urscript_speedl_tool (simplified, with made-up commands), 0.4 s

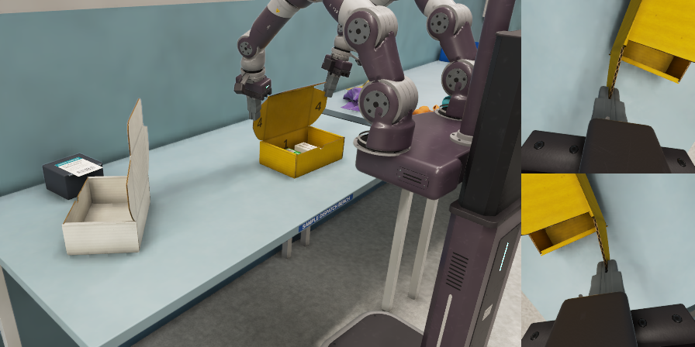R 245 407 1572, -24 97 -4, -52 -9 85, 2. L -7 416 1330, 5 97 24, 82 10 -56, 2. Base. Camera 601, 1 42 91, 100 -3 0

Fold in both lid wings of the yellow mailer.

right: speedl(in_tool([0.028, -0.076, 0.006, -0.21, -0.03, 1.37]), a=5)
right: rq_move(254)
left: speedl(in_tool([0.026, 0.075, 0.002, 0.23, -0.04, -1.33]), a=5)
left: rq_move(254)
set_base([0.000, 0.000, 0.000])
